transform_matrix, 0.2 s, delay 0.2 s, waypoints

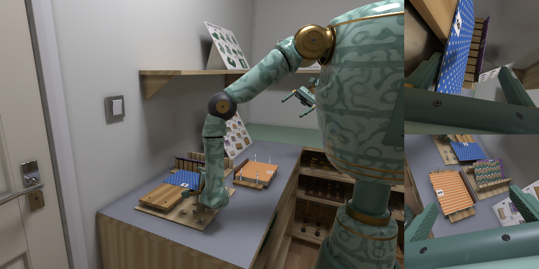R 469 151 330, -39 77 -50, 56 63 54, 110. L 127 585 74, 91 36 -18, 23 -8 97, 88. Base. Camera -780 484 507, 96 9 -25, 10 -100 0
right matrix: -0.729 0.564 -0.387 0.469 0.075 0.628 0.774 0.151 0.680 0.536 -0.500 0.330; gripper: 0.110
left matrix: -0.335 0.227 0.914 0.127 0.929 -0.080 0.361 0.585 0.155 0.971 -0.184 0.074; gripper: 0.088
base: 0.000 0.000 0.000

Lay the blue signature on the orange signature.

right matrix: -0.729 0.564 -0.387 0.469 0.074 0.628 0.775 0.151 0.680 0.536 -0.500 0.330
left matrix: -0.336 0.227 0.914 0.127 0.929 -0.080 0.361 0.585 0.155 0.971 -0.184 0.074; gripper: 0.030
base: 0.000 0.000 -0.001
